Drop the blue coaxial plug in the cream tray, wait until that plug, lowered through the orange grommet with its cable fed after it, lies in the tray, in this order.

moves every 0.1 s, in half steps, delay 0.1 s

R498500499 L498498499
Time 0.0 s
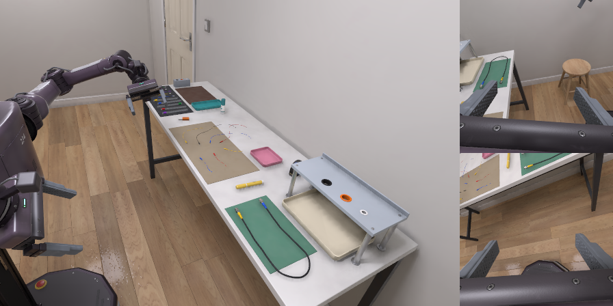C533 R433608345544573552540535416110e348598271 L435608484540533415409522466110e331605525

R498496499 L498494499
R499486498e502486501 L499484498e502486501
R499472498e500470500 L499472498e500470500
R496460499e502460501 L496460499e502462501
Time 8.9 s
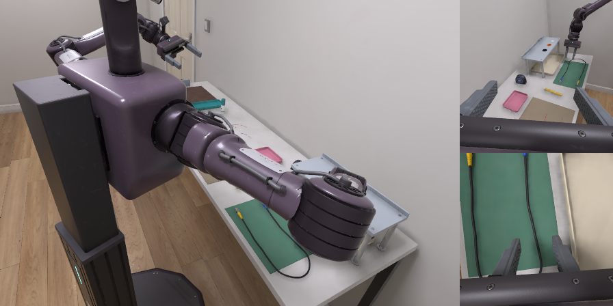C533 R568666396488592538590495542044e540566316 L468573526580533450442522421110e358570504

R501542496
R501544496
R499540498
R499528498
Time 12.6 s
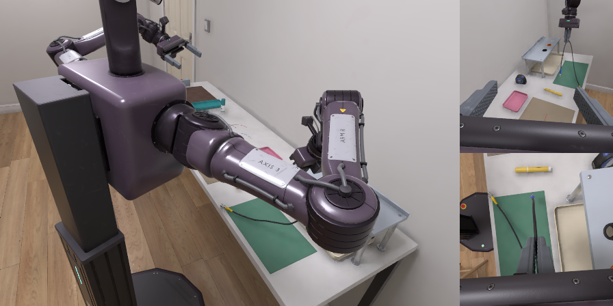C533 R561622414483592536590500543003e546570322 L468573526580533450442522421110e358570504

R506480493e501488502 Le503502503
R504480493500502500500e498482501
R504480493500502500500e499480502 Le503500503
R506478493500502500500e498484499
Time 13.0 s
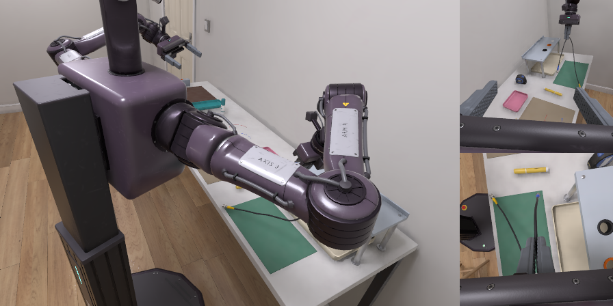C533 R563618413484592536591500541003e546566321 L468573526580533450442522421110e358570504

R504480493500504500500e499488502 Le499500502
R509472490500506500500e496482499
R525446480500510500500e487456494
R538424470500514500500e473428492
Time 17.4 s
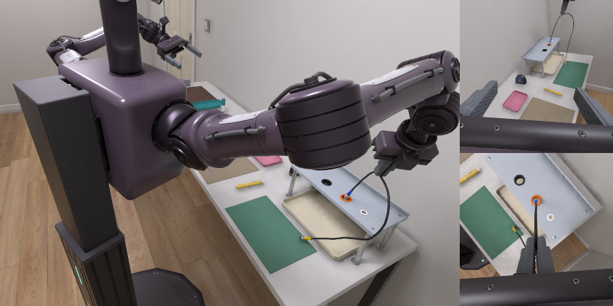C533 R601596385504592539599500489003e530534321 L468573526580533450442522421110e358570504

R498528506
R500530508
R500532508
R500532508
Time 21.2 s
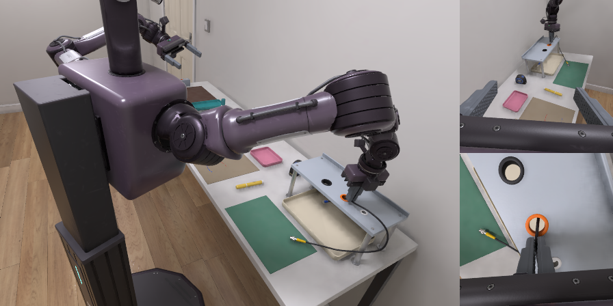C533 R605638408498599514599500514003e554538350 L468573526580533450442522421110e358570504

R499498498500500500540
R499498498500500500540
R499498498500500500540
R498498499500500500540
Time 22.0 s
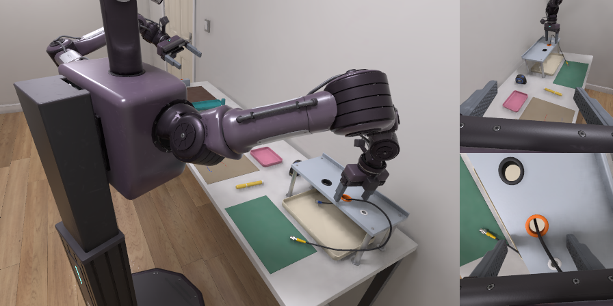C533 R605638408497599514599501515085e554538351 L468573526580533450442522421110e358570504

R499494498
R499472498
R497446495
R499426483506502500500e481486473
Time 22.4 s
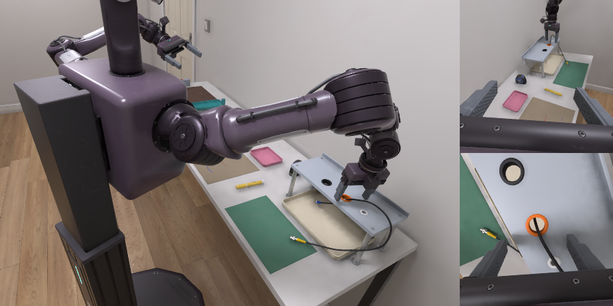C533 R605634408497599514599500514085e552536350 L468573526580533450442522421110e358570504

R502418467515502500500
R504432445522504503500
R505454435526504504500
R503476449520504504500
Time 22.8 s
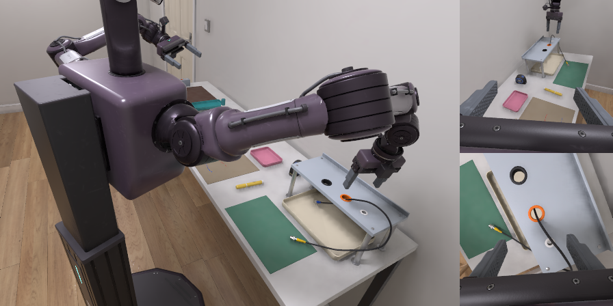C533 R606618400497596527599499512085e546539334 L468573526580533450442522421110e358571504

R502488471510502503500
R499496489504500501500
hold
R496498499
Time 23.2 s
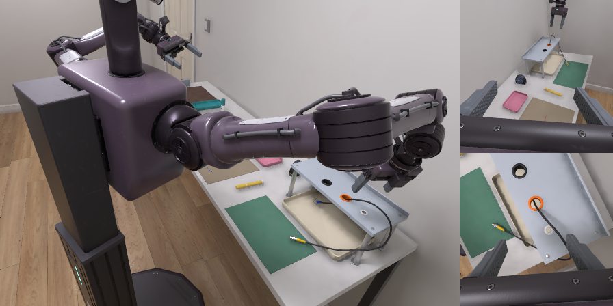C533 R607616394496594535599500511085e544541330 L468574526580533450442522421110e358571504

hold
hold
hold
hold
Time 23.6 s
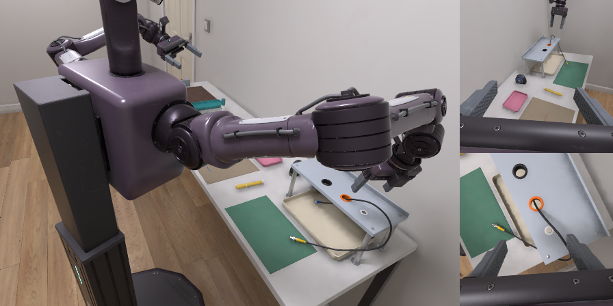C533 R607616394496594534599500511085e544540330 L468573526580533450442522421110e358571504

R497500497
hold
hold
hold
R507504498498492499460
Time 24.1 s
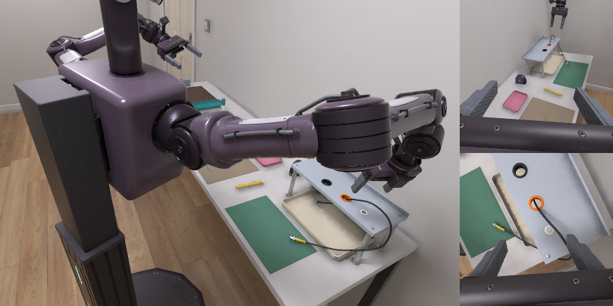C533 R607616394496594534599500511085e544541330 L468573526580533450442522421110e358570504

R516510496496482499460
R523518494496474499460
R528522492496470499500
R530524492495466496460
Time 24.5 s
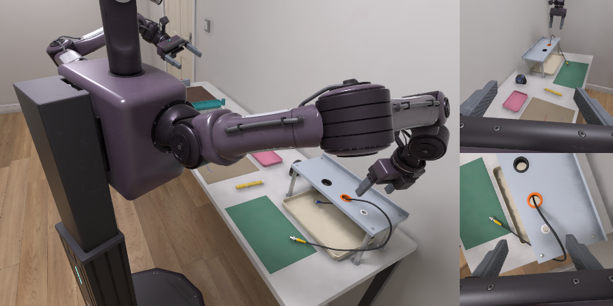C533 R611619393492595531597500526068e548537340 L468573526580533450442522421110e358571504

R530522492495466496471
R530522492495466496500
R528524492495468496500
R518538497496476499500
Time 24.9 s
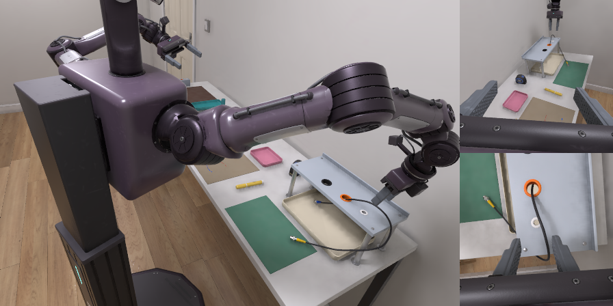C533 R618625392486596524586500551031e553536353 L468573526580533450442522421110e358571504

R505548504498486499500
R499540504501494498500
R496522501501498498500
R496508501
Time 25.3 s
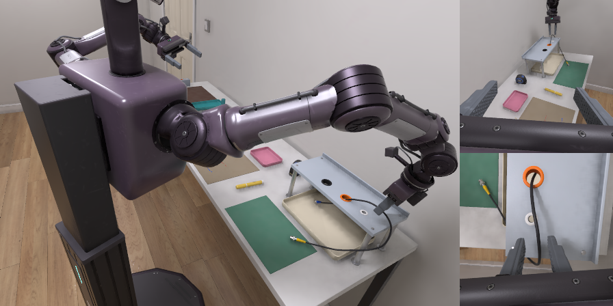C533 R620634392484597521581500559031e556539356 L468573526580533450442522421110e358571504

hold
hold
R498498499500500500468
hold
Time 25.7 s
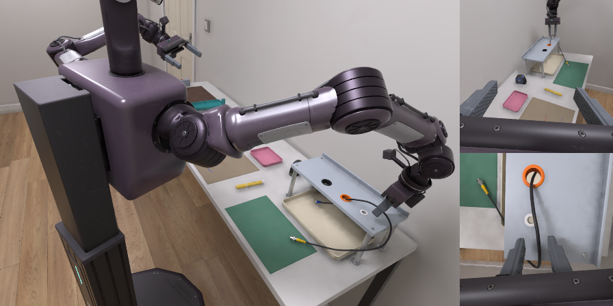C533 R619634393485597521581500559031e556539356 L468573526580533450442522421110e358571504

hold
hold
hold
hold
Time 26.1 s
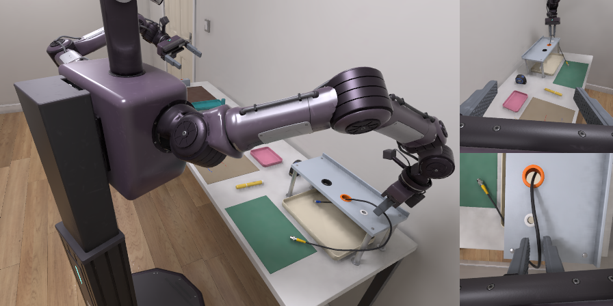C533 R619634393485597521581500559004e556539356 L468573526580533450442522421110e358571504

hold
hold
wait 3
R495498503499500498500
R491498508497500497500
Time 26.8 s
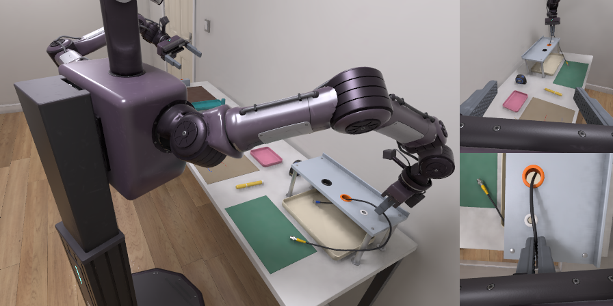C533 R619634393485597521581500559004e556539356 L468573526580533450442522421110e358571504

R483496516493500496500
R479496523490500493500
R475496528488500490500e496490505
R474498530488500490500e497490511
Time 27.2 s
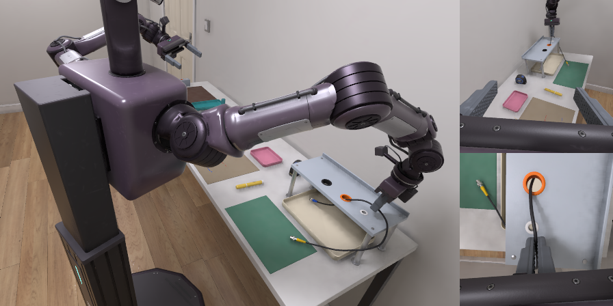C533 R616634397489598514581500559004e555536357 L468573526580533450442522421110e358570504

R474504530486500490500e497488522
R474510530484500489500
R475514528486498490500
R477518527486498490500
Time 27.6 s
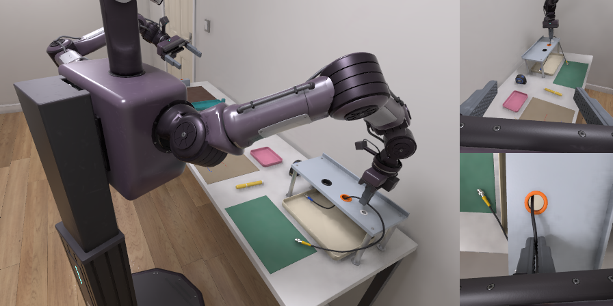C533 R611636404498600503581500559004e554534361 L468573526580533450442522421110e358571504

R480518523488498490500
R484514518490498493500
R488508511493500496500
R491504508497500497500e506508508
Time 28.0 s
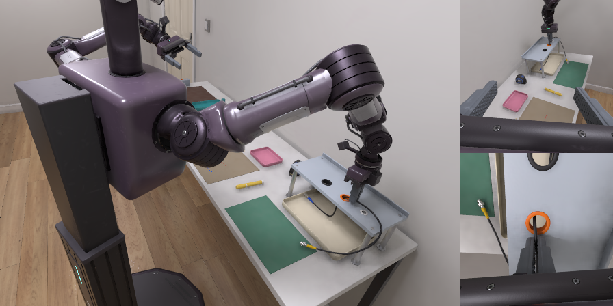C533 R607639409504600494580500560004e554533367 L468573526580533450442522421110e358571504

R493502502
hold
hold
hold
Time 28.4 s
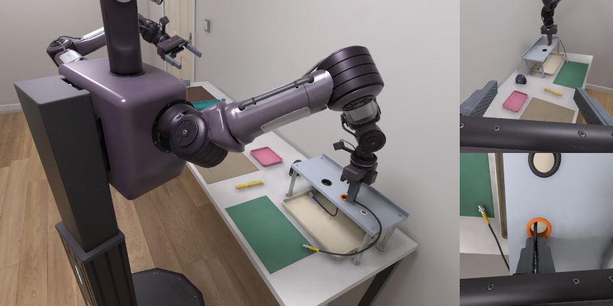C533 R607640409505600493580500560004e555534367 L468573526580533450442522421110e358570504

hold
hold
R498500499500500500540
R498500499500500500540
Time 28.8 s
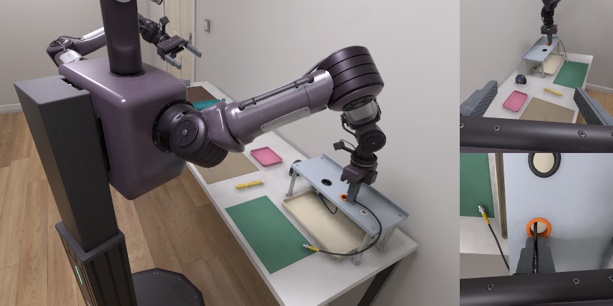C533 R607640409505600493580500560004e555534367 L468573526580533450442522421110e358570504

R498498499502500501540
R498498499502500501540
R499498498500500500540
R499498498500500500540
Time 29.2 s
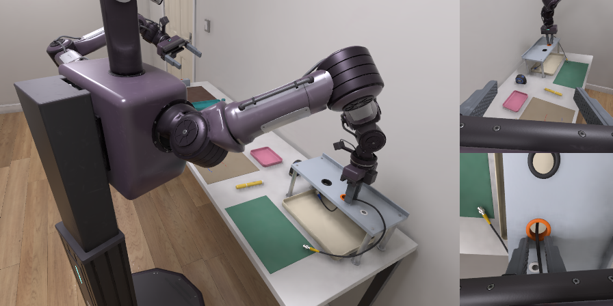C533 R607640410505600493580500560036e555534367 L468573526580533450442522421110e358570504

R499498498500500500540
R499500498500500500540
R499500498500500500532
hold
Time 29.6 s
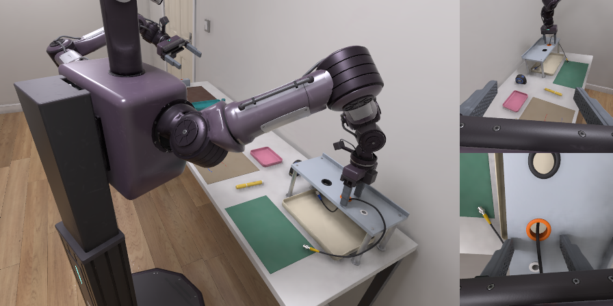C533 R607640410505600493580500560080e555534367 L468573526580533450442522421110e358570504

hold
hold
R499494498
R499474498
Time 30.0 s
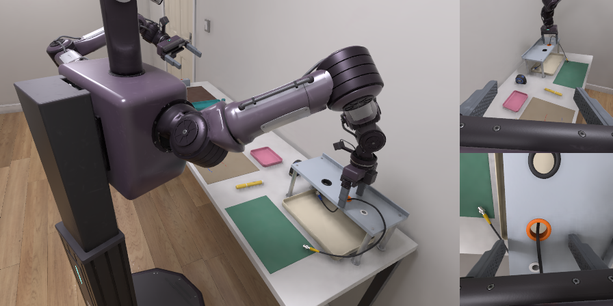C533 R607640410505600493580500560090e555534367 L468573526580533450442522421110e358570504

R499450498
R498426499e489484488
R499410498e486482490
R499410498
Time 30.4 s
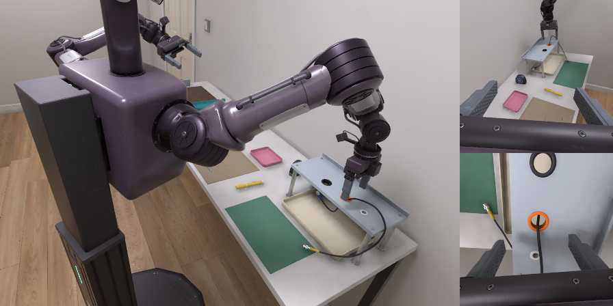C533 R607627410505600493580500560090e551529364 L468573526580533450442522421110e358570504

R498418499
R499442498
R499468498
R501486498
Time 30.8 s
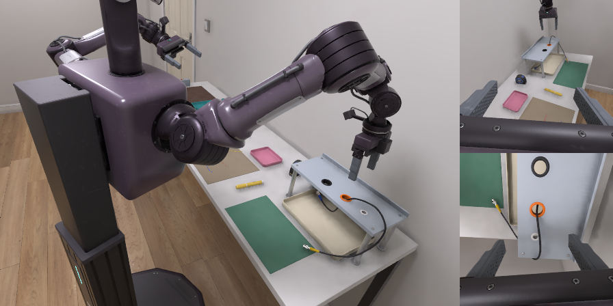C533 R607612410505600493580500560090e547524365 L468573527580533450442522421110e358570504

hold
R499500498
hold
R499500496502500501460
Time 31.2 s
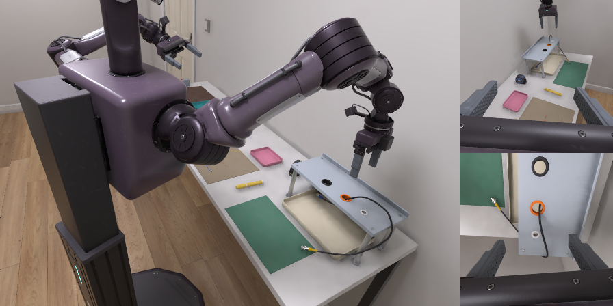C533 R607611410505600493580500560090e547523365 L468573526580533450442522421110e358570504

R507510490507500504460
R518520480514500510460
R528530471519498514500
R536536465524498518500
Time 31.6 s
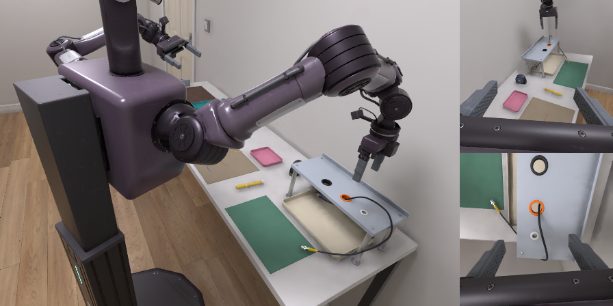C533 R610615406498600502580500560080e550528361 L468573527580533450442522421110e358570504

R536538463527498521460
R536538465527500521466
R536538465526500518500
R533538468524498518500e527546514
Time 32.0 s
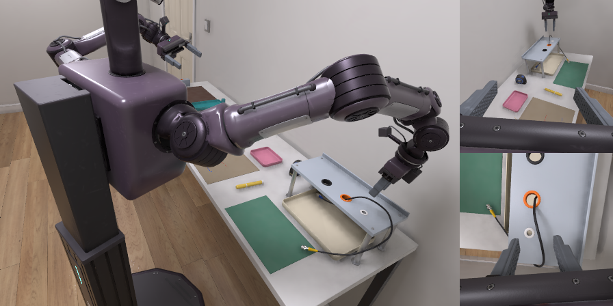C533 R619624399482596522579501561033e556538360 L468573526580533450442522421110e358570504

R518544482517498512500e520538508
R503550497510500507500e513530498
R494538505
R492520506
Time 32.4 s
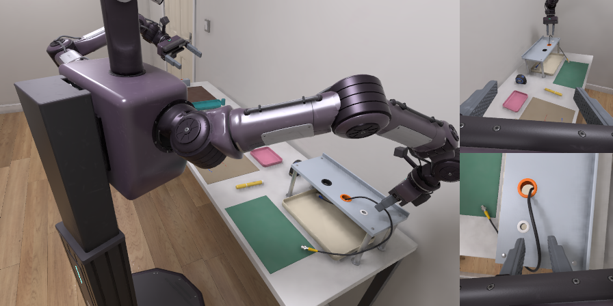C533 R622634397475592530579501562032e559544360 L468573526580533450442522421110e358570504

R494506505
hold
hold
R496498499501500498468
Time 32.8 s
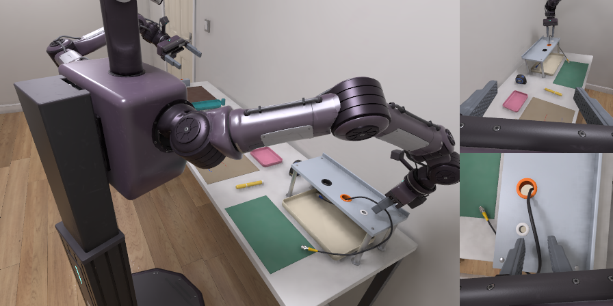C533 R621635397475592531579500562032e559544360 L468573526580533450442522421110e358570504

hold
hold
hold
hold
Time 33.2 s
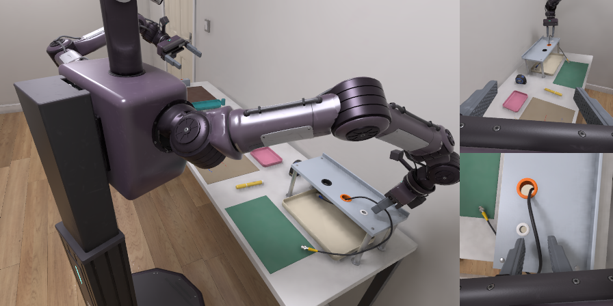C533 R621635397476592531579500562023e559544359 L468573526580533450442522421110e358570504

hold
hold
hold
hold
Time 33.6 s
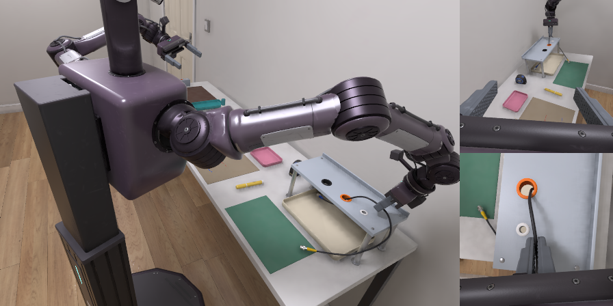C533 R621635397476592531579500562004e559544359 L468573526580533450442522421110e358570504

hold
R496498501498500499500
R490498505495502496500
R484498512490502493500
R478498516484502489500
R475496520481504486500
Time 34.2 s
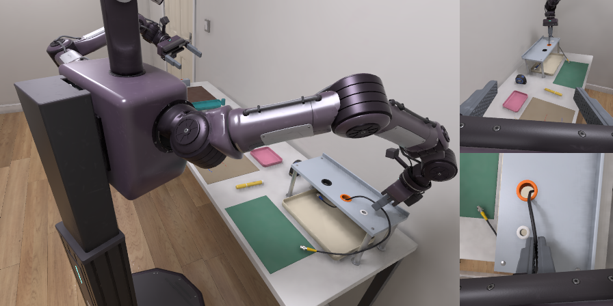C533 R619635399480595525579500561004e557540359 L468573526580533450442522421110e358570504

R473498521479504485500
R473502521479504485500
R473506521480504484500
R475510520480504484500
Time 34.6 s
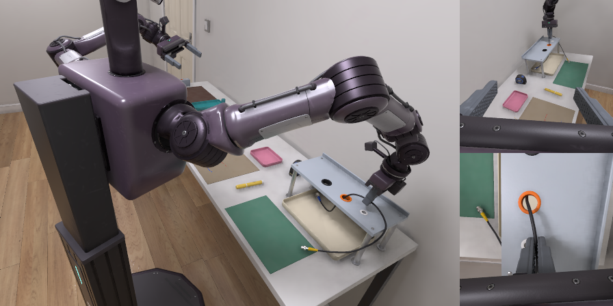C533 R614636404492599511581500558004e554534362 L468573526580533450442522421110e358570504

R478514516481504486500
R479514515483504488500
R481512513484504491500e503502530
R487508509490502493500e507508519
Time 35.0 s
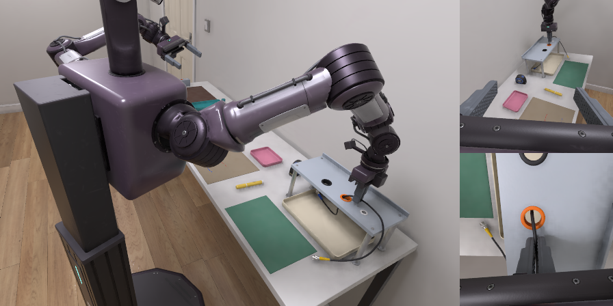C533 R609639408502600496583500556004e554533368 L468573526580533450442522421110e358570504

R491506503495502496500e505508510
R496500501499500498500e504506507
hold
R498498499500500500500
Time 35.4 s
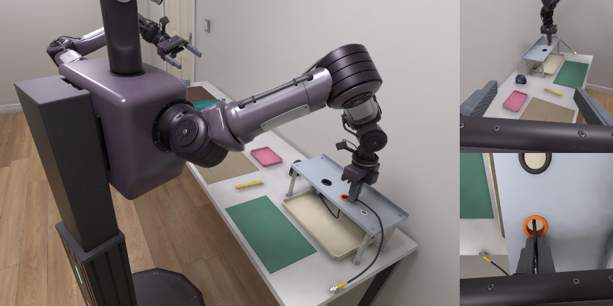C533 R608640409506599492583500555004e555533368 L468573526580533450442522421110e358570504

hold
hold
hold
hold
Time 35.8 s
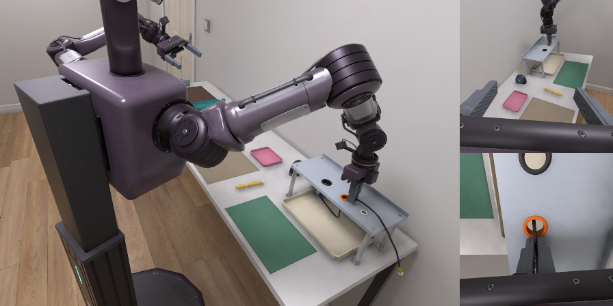C533 R608640409506599491584500555004e555533369 L468573526580533450442522421110e358570504

hold
hold
hold
hold
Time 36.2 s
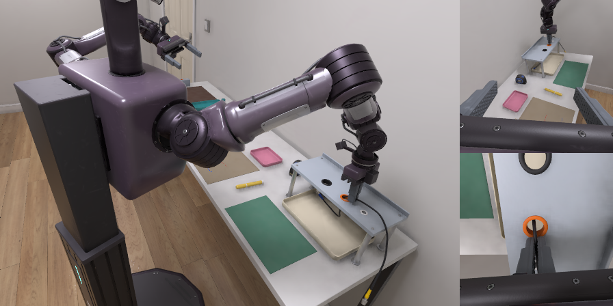C533 R608640409506599491584500555004e555533369 L468573526580533450442522421110e358570504

hold
hold
hold
hold
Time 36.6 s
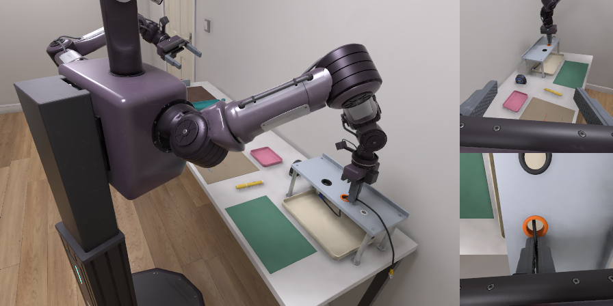C533 R608640409506599491584500555004e555533369 L468573526580533450442522421110e358570504

hold
hold
hold
hold
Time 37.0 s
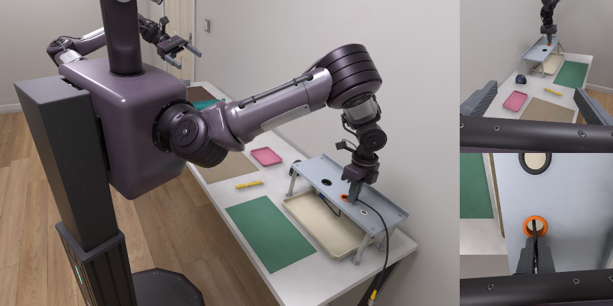C533 R608640409506599491584500555004e555533369 L468573526580533450442522421110e358570504

hold
hold
hold
hold
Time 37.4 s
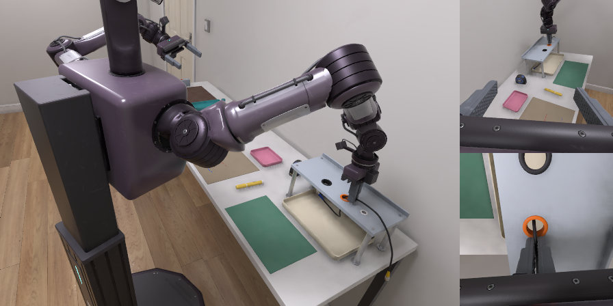C533 R608640409506599491584500555004e555533369 L468573526580533450442522421110e358570504

hold
hold
hold
hold
